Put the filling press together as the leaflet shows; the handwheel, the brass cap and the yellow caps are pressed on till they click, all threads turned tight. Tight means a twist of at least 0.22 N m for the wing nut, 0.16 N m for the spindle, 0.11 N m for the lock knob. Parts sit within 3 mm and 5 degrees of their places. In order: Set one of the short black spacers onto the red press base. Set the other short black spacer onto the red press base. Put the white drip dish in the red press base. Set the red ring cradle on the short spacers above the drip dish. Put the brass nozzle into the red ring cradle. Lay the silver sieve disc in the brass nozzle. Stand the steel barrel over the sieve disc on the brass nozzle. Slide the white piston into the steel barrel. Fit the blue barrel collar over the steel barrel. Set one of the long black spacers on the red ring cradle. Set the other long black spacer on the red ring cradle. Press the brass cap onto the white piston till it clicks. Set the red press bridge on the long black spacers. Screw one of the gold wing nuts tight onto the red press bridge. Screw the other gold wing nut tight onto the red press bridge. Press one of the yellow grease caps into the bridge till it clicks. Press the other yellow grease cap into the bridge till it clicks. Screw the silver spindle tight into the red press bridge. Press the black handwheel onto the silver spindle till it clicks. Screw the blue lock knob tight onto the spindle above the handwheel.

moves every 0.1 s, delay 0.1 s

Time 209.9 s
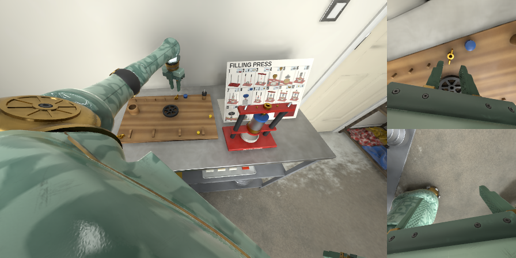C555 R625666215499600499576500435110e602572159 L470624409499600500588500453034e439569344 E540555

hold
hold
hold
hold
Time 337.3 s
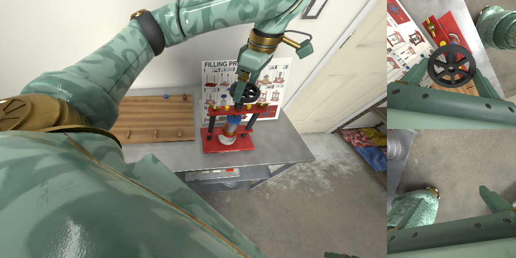C555 R626665215499600499576500435110e602572159 L536570334500600500435500424089e467535348 E540555

hold
L499500500
L499503500501500500500
L499504500
L499504500
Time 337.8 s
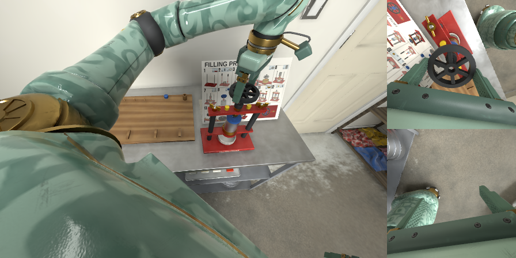C555 R626665215499600499576500435110e602572159 L536572335500600501435501424089e467536349 E540555

L500505500
L500505500
L500504500
L499504500
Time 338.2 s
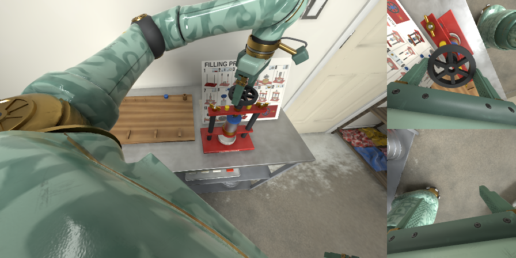C555 R626665215499600499576500435110e602572159 L536574335500600501435501424089e467537349 E540555

L499505500
L499505500
L500504500
L500504500
